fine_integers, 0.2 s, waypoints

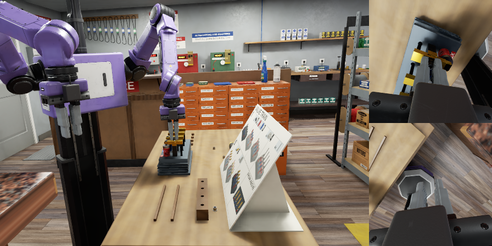R 579 -246 309, 0 0 -100, 8 -100 0, 18. L 434 183 165, 0 0 -100, -56 -83 0, 9. Base. Camera 1235 -447 474, -74 63 -25, 66 75 -5
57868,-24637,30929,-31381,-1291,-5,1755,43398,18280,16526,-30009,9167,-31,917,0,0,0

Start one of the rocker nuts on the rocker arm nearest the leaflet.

57813,-24562,30838,-31365,-1458,-27,1755,43411,18235,16456,-26024,17545,-45,0,-3,-1,-10
